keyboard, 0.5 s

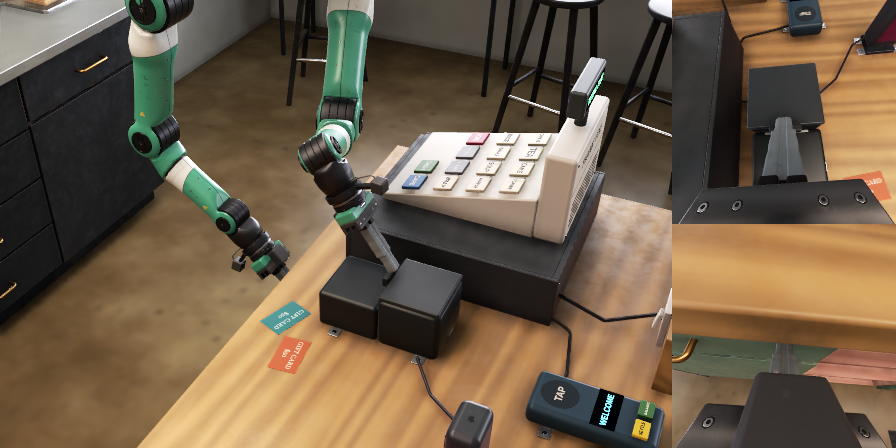R -71 1183 1373, 65 69 -32, -44 0 -90, 0. L 96 941 1189, 53 81 -26, -44 0 -90, 0. Base. Camera 1270, 0 58 81, 100 1 0

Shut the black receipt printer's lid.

R> a42 r8 w20 i1 j2 z40 L> a6 r30 w3 l1 z40
